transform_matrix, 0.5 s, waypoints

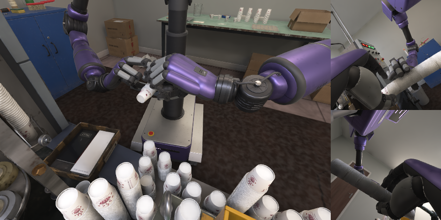R 403 -37 804, 18 96 -23, 4 23 97, 46, tips 26 46 217, 41 118 219, 11 118 219, -18 74 98, -39 73 89. L 489 -12 832, -16 -75 -64, 13 63 -77, 39, tips 27 -38 217, 26 -131 220, 11 -76 129, -18 -70 115, -37 -69 103. Camera 977 127 1154, -74 -15 -66, -20 98 1
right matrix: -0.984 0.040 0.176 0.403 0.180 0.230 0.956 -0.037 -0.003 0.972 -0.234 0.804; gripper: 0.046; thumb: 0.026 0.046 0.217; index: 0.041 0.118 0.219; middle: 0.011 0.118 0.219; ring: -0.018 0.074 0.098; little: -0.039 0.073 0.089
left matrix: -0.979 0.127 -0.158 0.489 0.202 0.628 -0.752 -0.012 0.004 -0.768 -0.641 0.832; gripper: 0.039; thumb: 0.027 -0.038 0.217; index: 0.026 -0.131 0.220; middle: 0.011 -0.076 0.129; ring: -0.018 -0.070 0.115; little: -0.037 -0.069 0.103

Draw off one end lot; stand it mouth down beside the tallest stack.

right matrix: -0.984 0.040 0.176 0.403 0.180 0.229 0.957 -0.037 -0.002 0.973 -0.232 0.805; gripper: 0.031; thumb: 0.027 0.053 0.216; index: 0.041 0.115 0.219; middle: 0.011 0.115 0.218; ring: -0.018 0.075 0.098; little: -0.038 0.072 0.089
left matrix: -0.980 0.127 -0.154 0.483 0.199 0.630 -0.750 -0.040 0.002 -0.766 -0.643 0.809; gripper: 0.032; thumb: 0.027 -0.044 0.218; index: 0.026 -0.124 0.219; ring: -0.017 -0.070 0.114
